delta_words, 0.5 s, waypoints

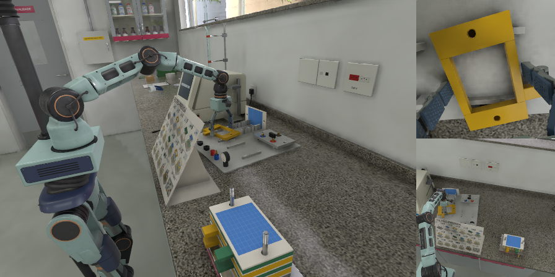R 42 464 1134, -2 100 0, -78 -1 -63, 118. Base. Camera 498, -3 41 91, 100 7 0

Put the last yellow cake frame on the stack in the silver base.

R right 0 close 20 B500500500
